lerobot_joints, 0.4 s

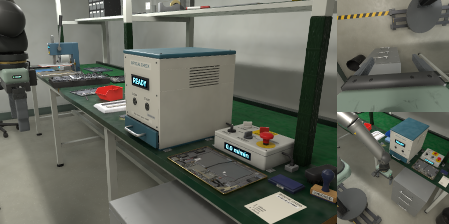R joints 68 21 1 120 -1 39 -67, 205 -392 934, 0 0 -100, 0 100 0, 110. Torso joints 520. Base. Camera 124 -1130 1138, 54 80 -27, 83 -56 0
{"j1.pos": 68.1, "j2.pos": 20.6, "j3.pos": 1.0, "j4.pos": 120.2, "j5.pos": -0.6, "j6.pos": 39.2, "j7.pos": -66.7, "grip.pos": 100, "t1.pos": 519.7, "forward.pos": 0.0, "left.pos": 0.0, "turn_left.pos": 0.0}

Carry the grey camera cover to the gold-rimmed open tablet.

{"j1.pos": 66.8, "j2.pos": 20.3, "j3.pos": 1.3, "j4.pos": 121.2, "j5.pos": -0.7, "j6.pos": 38.5, "j7.pos": -65.5, "grip.pos": 56, "t1.pos": 519.7, "forward.pos": 0.0, "left.pos": 0.0, "turn_left.pos": 0.0}
